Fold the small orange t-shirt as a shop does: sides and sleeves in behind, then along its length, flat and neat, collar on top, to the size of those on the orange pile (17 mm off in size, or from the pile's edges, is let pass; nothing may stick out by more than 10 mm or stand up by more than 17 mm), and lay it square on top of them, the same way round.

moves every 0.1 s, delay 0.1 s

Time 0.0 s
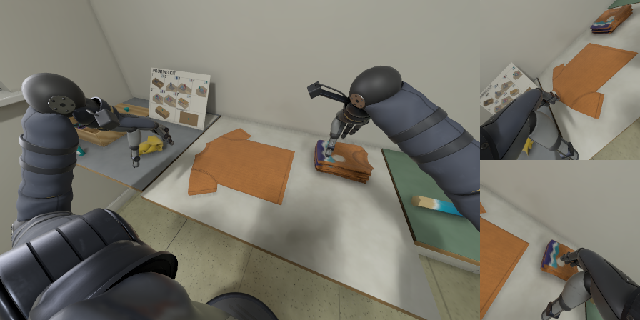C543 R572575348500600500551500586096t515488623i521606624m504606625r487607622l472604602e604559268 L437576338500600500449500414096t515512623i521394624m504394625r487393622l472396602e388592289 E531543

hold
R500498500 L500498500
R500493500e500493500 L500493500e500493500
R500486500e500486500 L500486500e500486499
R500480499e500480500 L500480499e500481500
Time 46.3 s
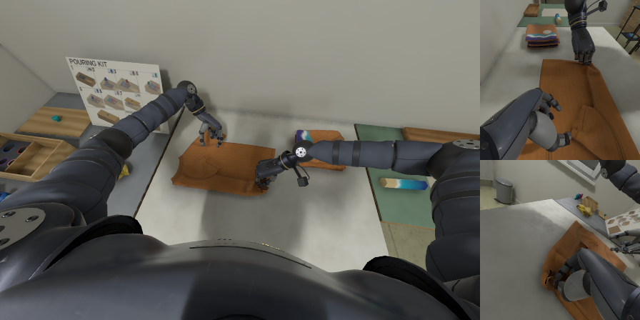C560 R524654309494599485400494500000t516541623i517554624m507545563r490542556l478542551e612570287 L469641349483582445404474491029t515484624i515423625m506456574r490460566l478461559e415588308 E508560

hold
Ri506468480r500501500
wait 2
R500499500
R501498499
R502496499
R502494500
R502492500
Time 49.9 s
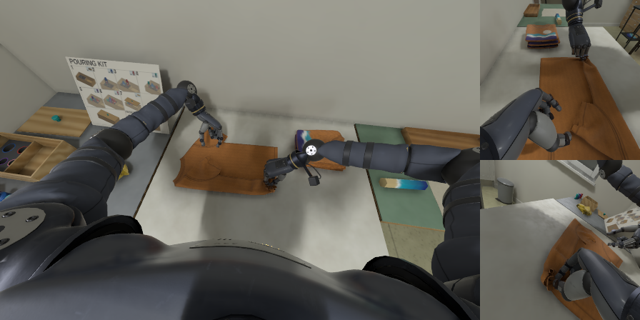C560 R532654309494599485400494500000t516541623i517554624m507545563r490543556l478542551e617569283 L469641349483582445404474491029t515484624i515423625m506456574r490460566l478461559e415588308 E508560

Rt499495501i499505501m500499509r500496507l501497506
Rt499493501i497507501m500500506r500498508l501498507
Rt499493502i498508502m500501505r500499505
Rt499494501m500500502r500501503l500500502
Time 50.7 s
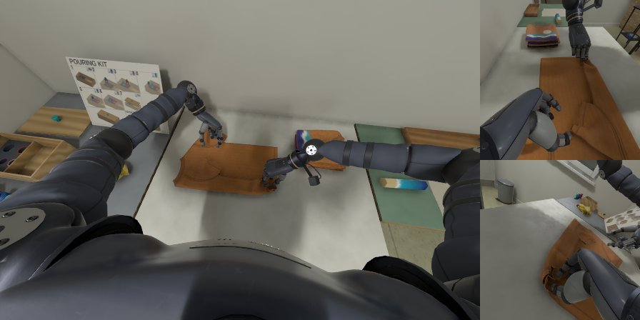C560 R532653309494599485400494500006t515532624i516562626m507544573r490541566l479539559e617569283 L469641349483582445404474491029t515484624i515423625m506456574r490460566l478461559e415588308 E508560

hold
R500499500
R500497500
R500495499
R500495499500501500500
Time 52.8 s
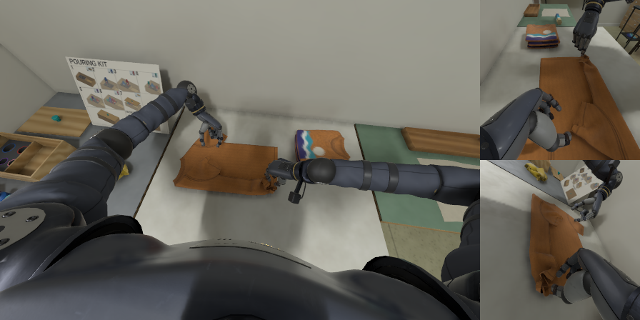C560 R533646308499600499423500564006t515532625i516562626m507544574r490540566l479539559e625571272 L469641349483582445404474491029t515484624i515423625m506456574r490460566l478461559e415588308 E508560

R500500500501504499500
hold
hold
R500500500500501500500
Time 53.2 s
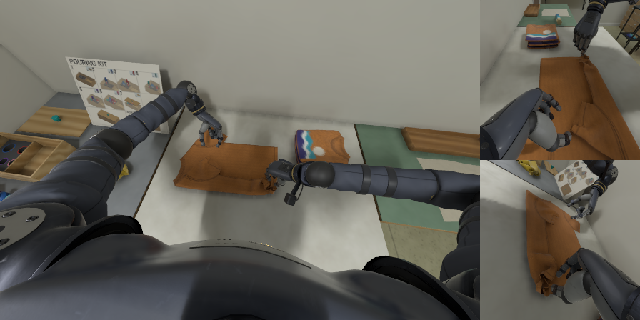C560 R533646308500600500427500568006t515532625i516562626m507544574r490540566l479539559e625573270 L469641349483582445404474491029t515484624i515423625m506456574r490460566l478461559e415588308 E508560

R500500500499503500500
R499500500497505500500
R499500501496507500500
R499501503495509500500
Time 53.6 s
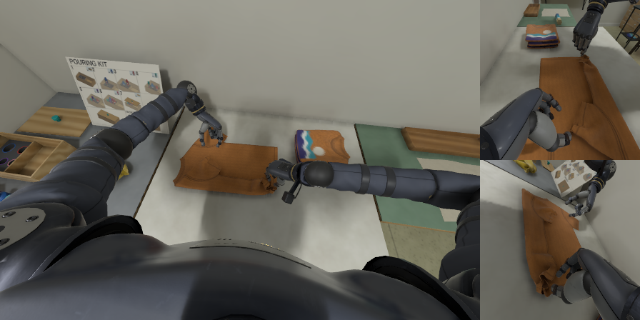C560 R533646308500600497431502572006t515532625i516562626m507544574r490540566l479539559e625574271 L469641349483582445404474491029t515484624i515423625m506456574r490460566l478461559e415588309 E508560

R499501503493511500500t500499500i499501500
R499501503492514500500
R499501504491515500500t500498500i500502500e493502509
R499501504491516500500e493501510
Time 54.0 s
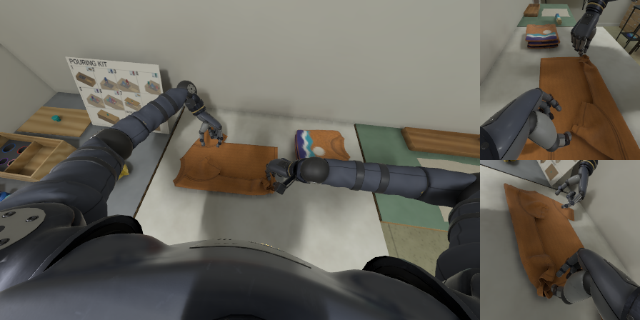C560 R532646310498599484448512584008t515531625i515563626m507544574r490540566l479539559e622576274 L469641349483582445404474491029t515484624i515423625m506456574r490460566l478461559e415588309 E508560

R499501504491516500500
R499501504491516500500
R499501504491516500500t500499500i499501500
R499501504491516500500
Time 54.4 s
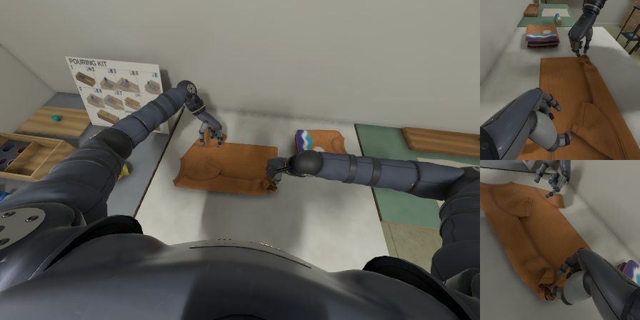C560 R532647311493596473467523592009t515530625i516564626m507544574r490540566l479539559e620577276 L469640349483582445404474491029t515484624i515423625m506456574r490460566l478461559e415588308 E508560

R500501504491516499500t500499500i499502500
R499501504491515499500i500501500
R499501504491516500500t500498500i500502500
R500501503491516500500
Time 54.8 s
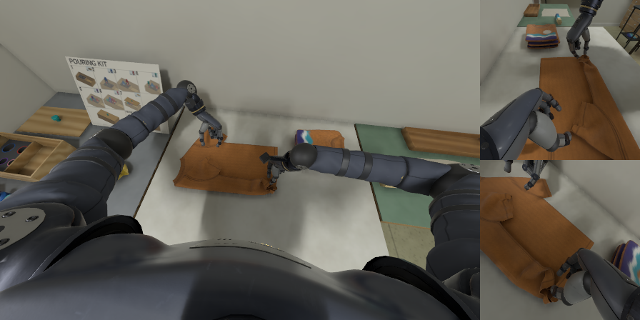C560 R531647312485592463490536593011t515529625i515565626m507544574r490540566l479539559e616579279 L469640349483582445404474491029t515484624i515423625m506456574r490460566l478461559e415588308 E508560

R500501503491516500500
R499501503491516500500
R499501503491515500500i500501500e494500506
R500501503492514500500
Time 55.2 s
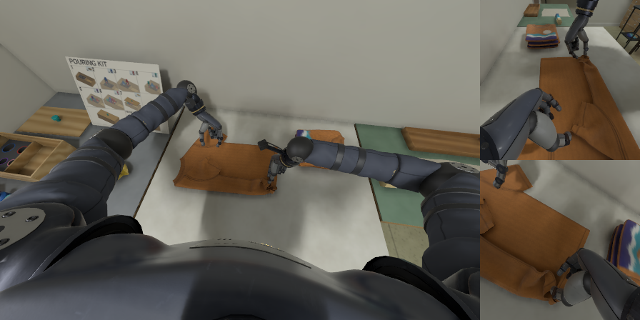C560 R530647313475586455513549586013t514527625i515566626m507544574r490540566l479539559e614581281 L469640349483582445404474491029t515484624i515423625m506456574r490460566l478461559e415588308 E508560

R500501503493512500500t501499500
R500501502494510500500
R500501501496508500500
R500501501497505500500
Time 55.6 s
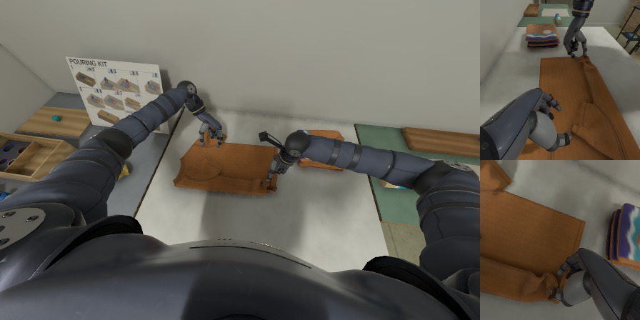C560 R530648314467581452527557577014t515526625i515567626m507544574r490540566l479539559e612581282 L469641349483582445404474491029t515484624i515423625m506456574r490460566l478461559e415588308 E508560

R500500501498503500500
R500501500
R500502499
R500504499
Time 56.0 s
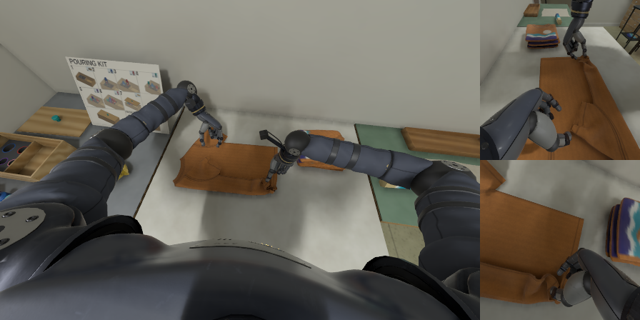C560 R530648314465580451530559575014t515526625i515567626m507544574r490540566l479539559e611582282 L469641349483582445404474491029t515484624i515423625m506456574r490460566l478461559e415588308 E508560

R500505499
R500505499
R500505499500499501500
R500504499
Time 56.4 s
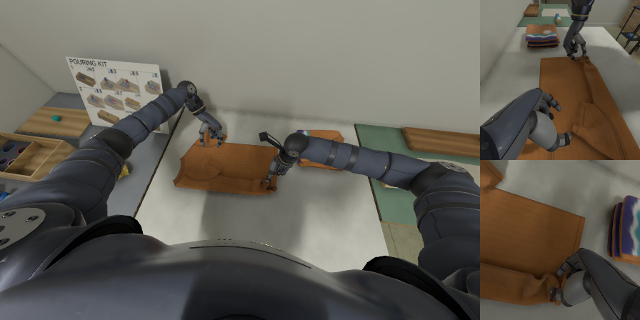C560 R530650314465580451530559575014t515526625i515567626m507544574r490540566l479539559e611583282 L469641349483582445404474491029t515484624i515423625m506456574r490460566l478461559e415588308 E508560

R500503499
hold
hold
hold
R500500499499500500500t500501500i500499500
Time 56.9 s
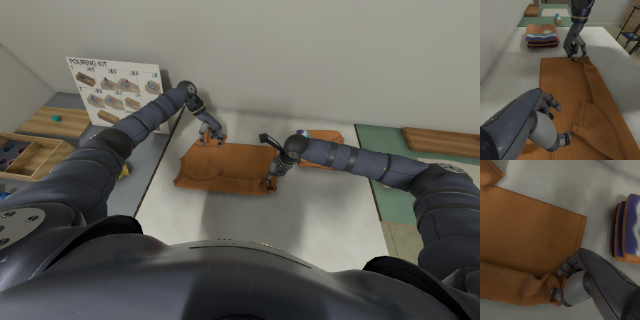C560 R530651314464579451529560575014t515526625i515567626m507544574r490540566l479539559e611584282 L469641349483582445404474491029t515484624i515423625m506456574r490460566l478461559e415588308 E508560

R499501498497500501500t500502500i500498500
R499501498497500502500t500508498i501493498m500499500r500500499
R499501498497500501500t500504500i500497500r500500501
R500501498498500501500t500510497i501490497r500500499l500500499
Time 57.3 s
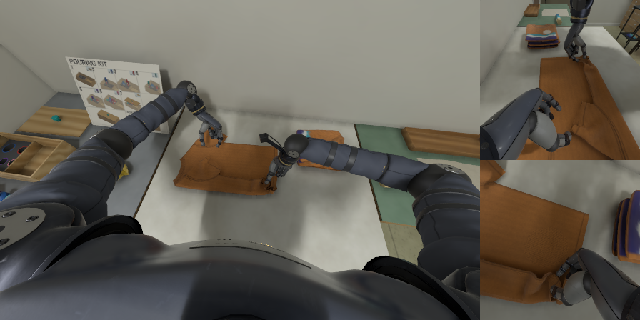C560 R530652313463577448528563573007t515530624i516563625m507544574r490540566l479539559e611584282 L469641349483582445404474491029t515484624i515423625m506456574r490460566l478461559e415588308 E508560

R499501497498500501500t500500501i500500501r500500501l501500500
R499501497t500505499i500495499r500500499
R499501497t501513496i502487496m500500497r500500497l500501498
R500501497t499500500i500499500m499500500r499500500l500500501
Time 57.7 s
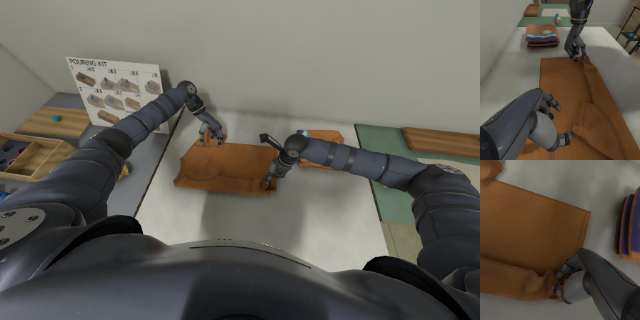C560 R529652312463575446528565571001t515535624i516558625m507543574r490540566l479539559e611584281 L469641349483582445404474491029t515484624i515423625m506456574r490460566l478461559e415588308 E508560

R500501497t500508497i501492497m500500499r500500499l500500499
R499501497501500500500t503521491i504480491m500500498r500501498l500500498
R499501497502500499500t505533482i507469481m500500497r500500497l501500497
R499501497503500499500m500500497r500500497
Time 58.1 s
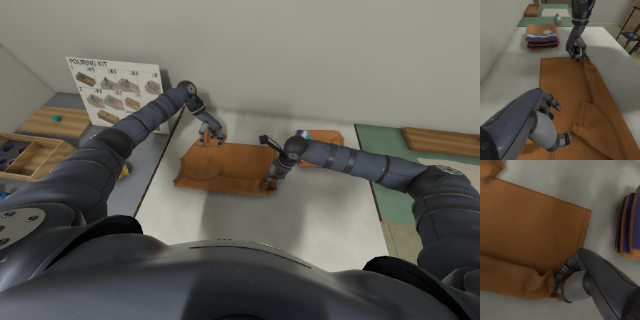C560 R529653311463576447528564572000t515539623i517553623m507543571r490541563l479539557e611585281 L469641349483582445404474491029t515484624i515423625m506456574r490460566l478461559e415588308 E508560

R499501497504499499500t505533482m500500497r500500497l501501498
Rt505533482i507469481m500500497l501501498
R500500499t505534482m500500497r500500497l500500498
Ri507468481m500500497r500501497l500500498
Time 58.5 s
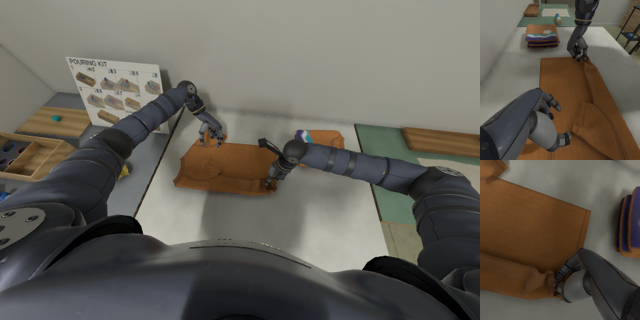C560 R529653310464579450528561575000t515540622i517554624m506544568r490541560l479540554e611585280 L469641349483582445404474491029t515484624i515423625m506456574r490460566l478461559e415588309 E508560

Rm500500497l500500498
Rt505534481i507467480m500500497r500501498l500501498
Ri507467479m500501498r500501498
Rt506534481i507467479m500501498l500501499
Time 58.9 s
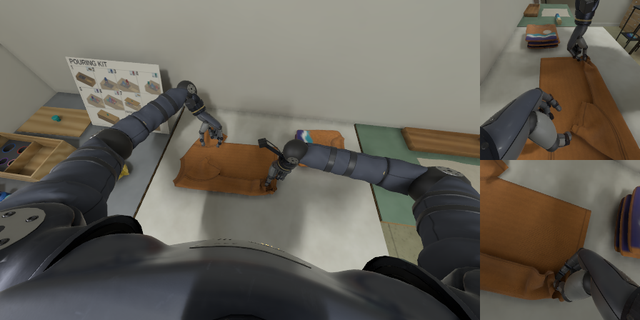C560 R529653310464579450528561575000t514541622i517553624m507544564r490541557l479540552e611585280 L469641349483582445404474491029t515484624i515423625m506456574r490460566l478461559e415588308 E508560

Rr499501499l500501499
Rt510525486i505475484r499501499
Rt509519489i503487491
Rt505488508i496517510m500498511r500498510l501498509
Ri497515509
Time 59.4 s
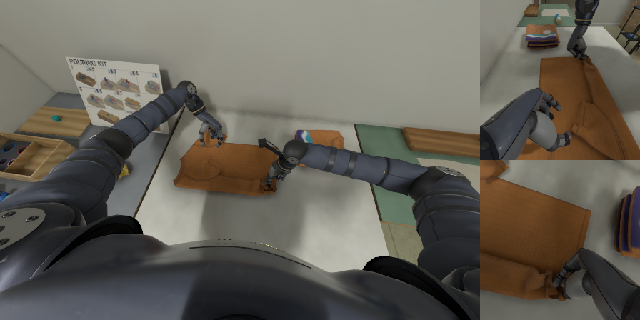C560 R529653310464579450528561575000t509554617i520537617m507545563r490543556l478542551e611585280 L469641349483582445404474491029t515484624i515423625m506456574r490460566l478461559e415588308 E508560

Rt506490506i498511506
Rt507496504i499505502
Ri499503501
Ri499504502
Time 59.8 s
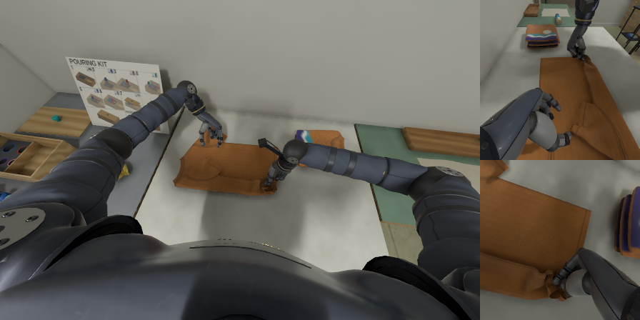C560 R529653310464579450528561575000t508549621i518544623m507543573r490540566l479539560e611585280 L469641349483582445404474491029t515484624i515423625m506456574r490460566l478461559e415588308 E508560

R500499500t508498502
R500497500
R501495500t509507498i501494498m500499500r500500499l500500499
R502493499t510523490i504480489m500499497r500500497l500500497
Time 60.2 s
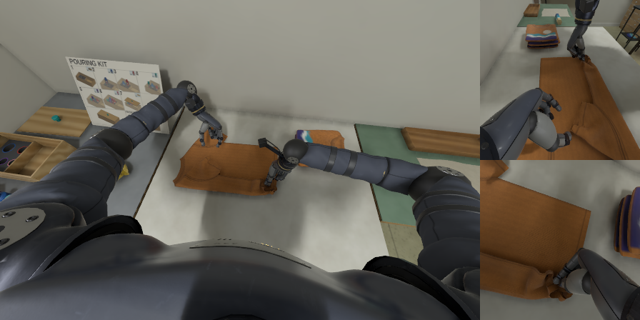C560 R529653310464579450528561575000t507548623i518545624m506544574r490540566l479539560e611585280 L469641349483582445404474491029t515484624i515423625m506456574r490460566l478461559e415588308 E508560

R502492499t512536480i507469478m500500497
R501493500t512536480i507469478m500500497r500500497l501500497
R501494500t512533481i506475481m500500497r500500497l501501498
R501495500i505479484m500500497l501501498
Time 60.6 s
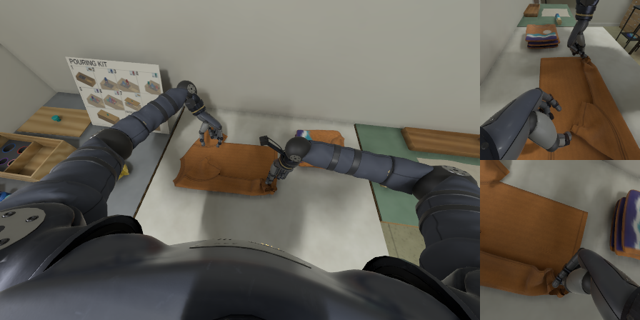C560 R530649310464579450528561575000t507555621i520534618m506547572r490540563l479539557e613583280 L469641349483582445404474491029t515484624i515423625m506456574r490460566l478461559e415588308 E508560

Rt513530482m500500497r500500497l500500498
Rt508488504i497517507m500499498r500501498l500500498
Rm500497500r500501501l500500501
Rt511518490i503487492m500496501r500500503l500500502
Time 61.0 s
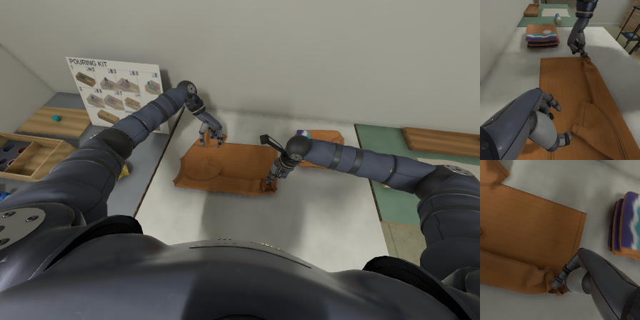C560 R530648310464579450528561575000t507555620i519536619m506549571r490541560l479540554e613583280 L469641349483582445404474491029t515484624i515423625m506456574r490460566l478461559e415588308 E508560

Rt512530481i506473481m500498499r500501500l500501500
Ri506475482m500500497r500500497l500501498
R500499500t507489505i497515506r500501497
R500499500501499500500m500498500r500500501l501499501
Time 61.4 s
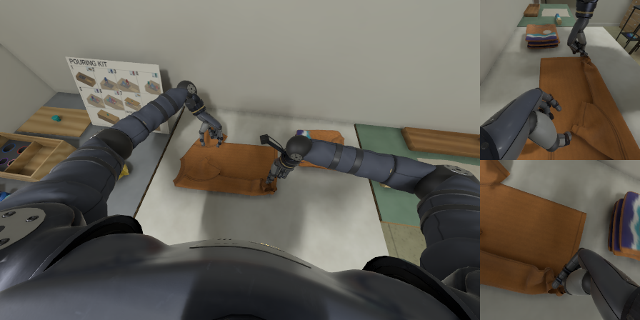C560 R530648310464579450528561575000t508556618i520533618m506547570r490541560l478541555e613583280 L469641349483582445404474491029t515484624i515423625m506456574r490460566l478461559e415588308 E508560

R500498500502497500500m500498500r500500503l500500502
R500498499503494500500t508492503i498511504r500500503l500500502
R500498499505492500500t508491503i498512504m500499501r500500502l500500502e502495501
R500497500506490500500t508487503i498515504m500500502r500500502
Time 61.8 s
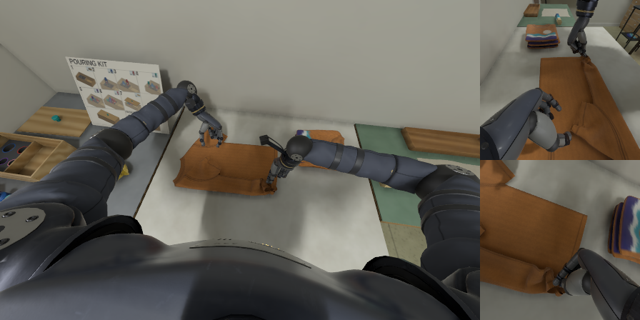C560 R530648310467580450524558577000t507550621i518541622m506545570r490541562l478541556e613582280 L469641349483582445404474491029t515484624i515423625m506456574r490460566l478461559e415588308 E508560

R500496500507488500500t508490503i498513504r500500502l500500502
R500497499508485500500t507486503i497518504m500499504r500500502l500500502
R499497499509484500500t507491503i498513504r500500502
R499496500509484501500t507488503i497516504l500499501
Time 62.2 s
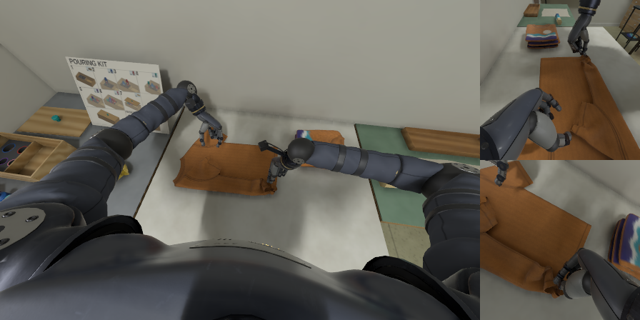C560 R530646309476585453509550586000t508546621i518544622m506545572r490541564l478540558e615580280 L469641349483582445404474491029t515484624i515423625m506456574r490460566l478461559e415588308 E508560

R500496499509484501500i498511503r500499501
R500497499510484500500t502494500i499506500r500499501
R500497499510483500500t501498500i500502500l501499501
R500497499509483501500t500496500i499504500e506493497
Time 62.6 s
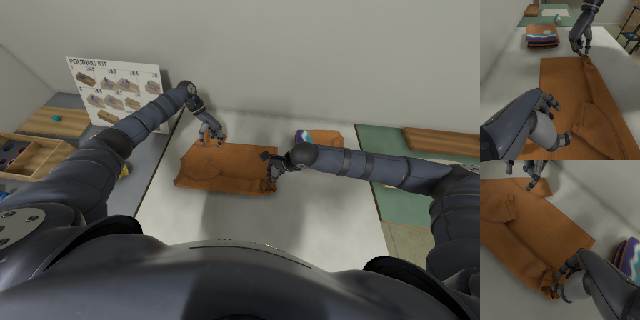C560 R530645310486591462486537592002t515534624i516559625m506544575r490541566l478540559e617579279 L469641349483582445404474491029t515484624i515423625m506456574r490460566l478461559e415588308 E508560

R500496499509484501500
R500496499509484500500t500496500i499504500
R500497498509484500500
R500497498509484501500t501497500i500504500
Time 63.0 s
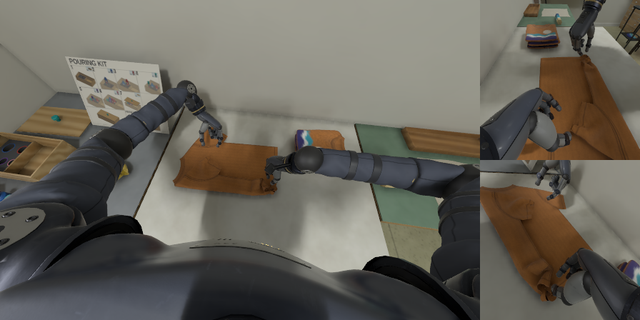C560 R531644310494596472462523589007t515531624i515562625m506544575r490540566l479539560e619576277 L469640349483582445404474491029t515484624i515423625m506456574r490460566l478461559e415588308 E508560

R501497499509484501500t500497500
R501497499509484500500t500497500i500504500
R500497499509484500500t500497500
R500497499508485501500i500503500
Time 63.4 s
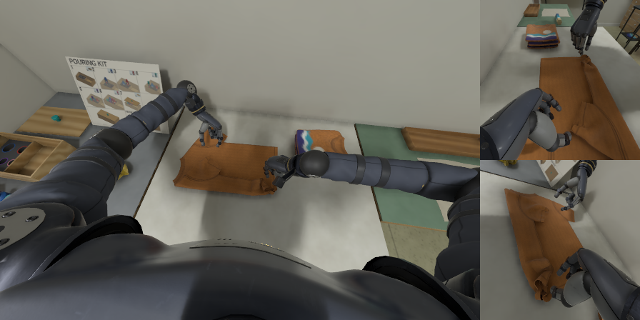C560 R531642310499599487438510578013t515527624i515566625m506544575r490540566l479539560e623574274 L469640349483582445404474491029t515484624i515423625m506456574r490460566l478461559e415588309 E508560

R501498499507487501500t500497500i500503500
R501498498506489500500e504494497
R500498499505491500500
R500499500503494500500
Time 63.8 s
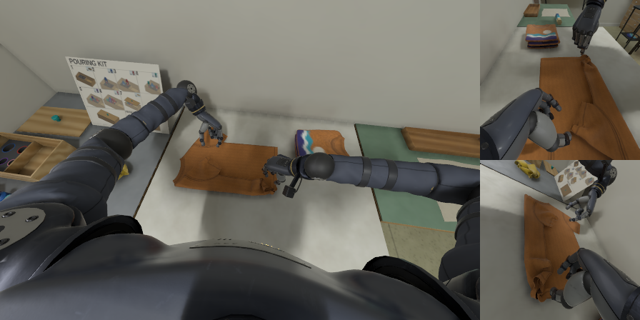C560 R531641310500600496425502566017t515524624i516569625m506544575r490540566l479539560e624572273 L469640349483582445404474491029t515484624i515423625m506456574r490460566l478461559e415588309 E508560

R500500500502497500500
hold
R500500499
hold
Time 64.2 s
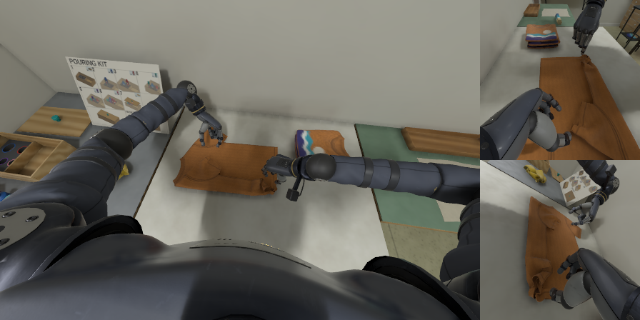C560 R531641310500600500421500562018t515524624i515570625m506544575r490540566l479539560e625571272 L469641349483582445404474491029t515484624i515423625m506456574r490460566l478461559e415588308 E508560

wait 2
Rt500497501i500504501m500500502
Rt500488502i500515502m499502517
Rt500476501i502525501m498522540
Rt500471499i506529498m499545546
Rt500475497m500554532
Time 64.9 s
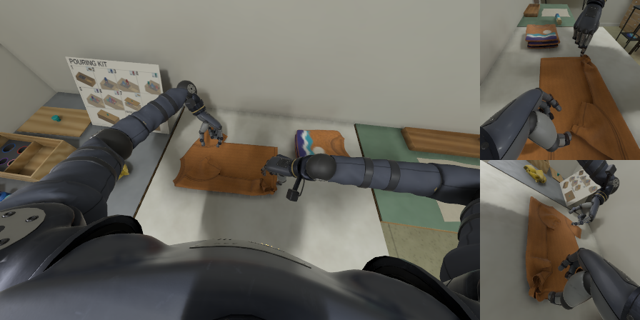C560 R531641310500600500421500562037t515513626i516584627m505546594r490540566l479539560e625571272 L469641349483582445404474491029t515484624i515423625m506456574r490460566l478461559e415588308 E508560

Ri506512497m502540512
Rm502524501
Ri502502500
hold
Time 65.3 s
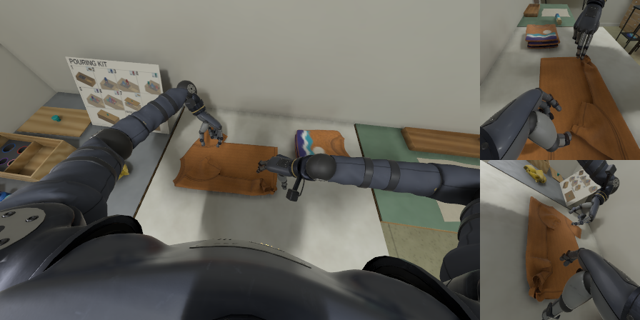C560 R531641310500600500421500562096t515488623i523605624m506601626r490540566l479539560e625571272 L469641349483582445404474491029t515484624i515423625m506456574r490460566l478461559e415588308 E508560

hold
hold
R500500500500499500500t500501500m500499500
Rt500502501i500498501m500498500
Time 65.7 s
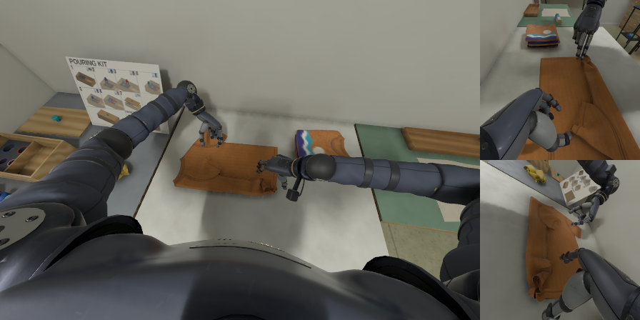C560 R531641310500600500421500562096t515488623i524606624m506607625r490540566l479539560e625571272 L469641349483582445404474491029t515484624i515423625m506456574r490460566l478461559e415588308 E508560

R500500500500498500500
R499501499499496500500t500503501i500496501m500496500
R499501499499495501500t500506502i500499500m500498500l500500499
R499501499499494501500t501514503i500497501m500495501r500500498l500501498
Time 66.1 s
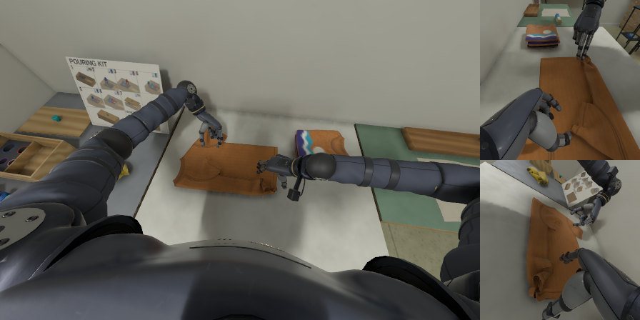C560 R531642309500600499419500559096t515490624i523603625m506604625r490540566l479539560e625571273 L469641349483582445404474491029t515484624i515423625m506456574r490460566l478461559e415588308 E508560

R499502499499493500500t500504501i500497500m500499500r499500500l500501500
R498502499499492500500t500511502i500493502m500494501r500500498l500500499
R499502499499492500500t500496498i500499499m500498499r500500501l500500501e499490507
R499502499499492500500t500503498i500497499m500492499
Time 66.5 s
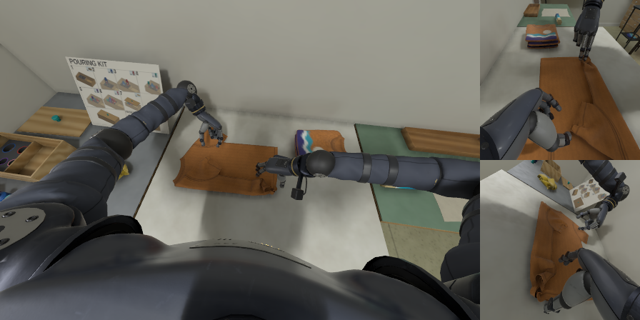C560 R530642309499600498413501549082t515501626i523598626m506599626r490540565l479539559e624567276 L469641349483582445404474491029t515484624i515423625m506456574r490460566l478461559e415588308 E508560

R498502499499492501500t500496498i500494499m500496499
R498502499499492501500t500501499m500495500
R499502499499492500500t500505500i500495500m500494501
R499502499499492500500t500505500i500495500
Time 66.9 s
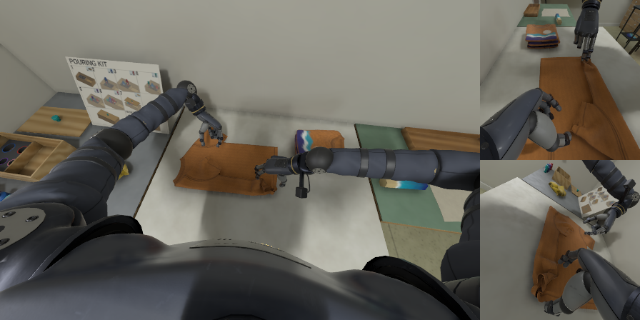C560 R530643308499600496408501539078t515499624i523592625m506594625r490540566l478539559e623564278 L469641349483582445404474491029t515484624i515423625m506456574r490460566l478461559e415588308 E508560

R499502498499493501500t500505500i500495500m500495500
R498502498499493501500t500505500i500495500m500495500e495490509
R499502499499492500500t500505500i500495500m500495500
R498502500499492500500t500508500i500495500m500495500
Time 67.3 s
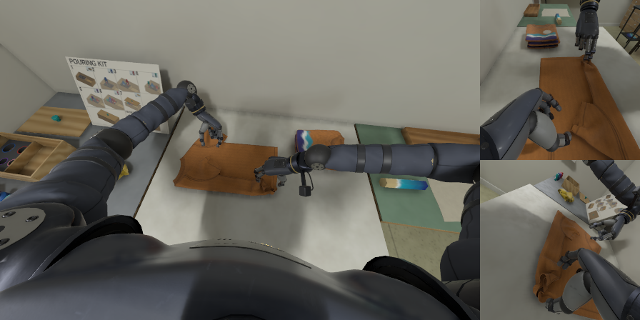C560 R529644308499600495404500528066t515506624i523587625m506587625r490540566l478539559e621561281 L469641349483582445404474491029t515484624i515423625m506456574r490460566l478461559e415588309 E508560

R498502499499492500500t500505500i500495500m500495500
R499502499499492501500t500508500i500495500m500495500
R499502499499493501500t500504500i500495500m500495500
R499501499499494500500t500504500i500495500m500495500
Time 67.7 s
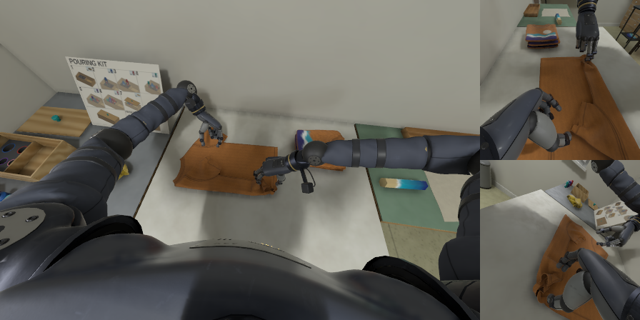C560 R529645307499600494401500515052t515513624i523580625m506581626r490540566l478539559e619560284 L469641349483582445404474491029t515484624i515423625m506456574r490460566l478461559e415588308 E508560

R499501499499495500500t500503500i500495500m500495500
R499501499499496500500t500504500i500495500m500495500
R499501499499497500500t500504500m500496500
Rt500502500
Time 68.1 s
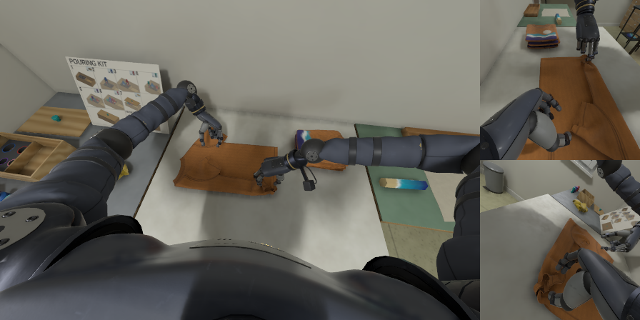C560 R528646307500600492400500508041t515518624i523574625m506575626r490540566l478539559e618561285 L469641349483582445404474491029t515484624i515423625m506456574r490460566l478461559e415588308 E508560

R500501500t501512498i500494499m500493498r500500498l501500499
R500503500t500502500i500499500m500499500r500500501l501500500
R500505500m500501500r500500501
R500507500501500501500r500500501
